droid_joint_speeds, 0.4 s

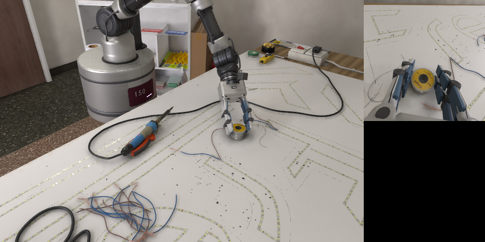R joints -12 52 99 -102 41 -37, 672 -28 42, 62 -52 -59, -64 -77 0, 51. Torso joints 36. Camera 1053 -728 585, -56 62 -56, 74 67 -1

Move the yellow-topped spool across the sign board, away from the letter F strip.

[0.00, -0.03, 0.01, 0.02, 0.00, -0.02, 0.63, 0.000]
